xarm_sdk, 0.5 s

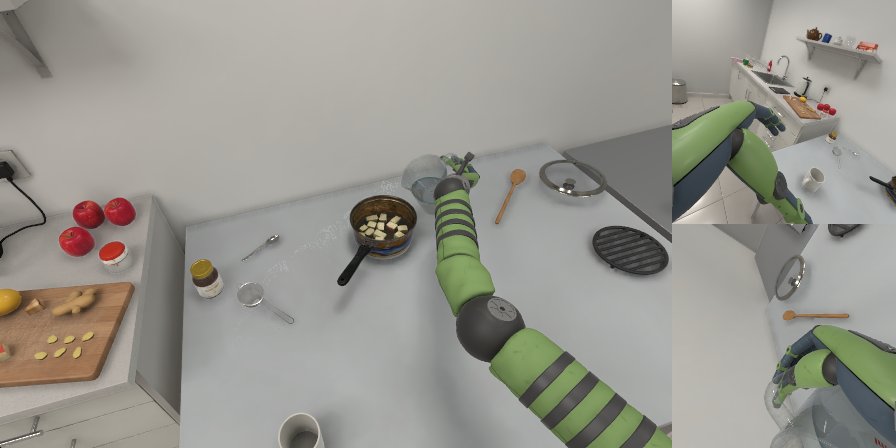R 468 -1078 962, 44 -89 -12, -78 -32 -54, 14, tips 11 24 146, 23 50 144, 7 55 145. L 484 -14 1168, 24 -75 -62, -97 -22 -12, 118, tips 15 27 141, 23 -110 144, 6 -110 144. Camera 483 -105 1636, 25 -68 -69, -96 -26 -9
right.set_servo_cartesian([468.4, -1078.3, 962.0, -102.3, -56.3, -143.2])
right.set_gripper_position(100)
right.move_thumb(10.6, 23.7, 146.2)
right.move_index(23.4, 50.3, 144.0)
right.move_middle(6.6, 54.9, 145.1)
left.set_servo_cartesian([484.2, -13.8, 1167.8, -169.2, -51.0, -85.9])
left.set_gripper_position(850)
left.move_thumb(15.1, 27.5, 140.9)
left.move_index(23.2, -110.2, 143.8)
left.move_middle(6.1, -110.3, 143.7)

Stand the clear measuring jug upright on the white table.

right.set_servo_cartesian([426.4, -1075.1, 919.6, -102.9, -37.7, -143.0])
right.set_gripper_position(69)
right.move_thumb(15.0, 24.6, 146.9)
right.move_index(23.4, 50.2, 144.0)
right.move_middle(5.6, 50.1, 143.6)
left.set_servo_cartesian([484.1, -13.6, 1167.8, -169.1, -51.0, -86.0])
